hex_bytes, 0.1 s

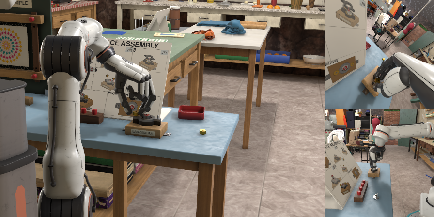R -79 456 1521, 7 100 -1, 100 -7 4, 19, tips 21 46 176, 34 87 178, 9 87 178, -14 57 94, -30 56 84. Base. Camera 1334, 1 29 96, 100 -3 0

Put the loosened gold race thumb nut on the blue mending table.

8057F980080B81C798EC58008008008017EF8018007E5802800800800800800800800800800
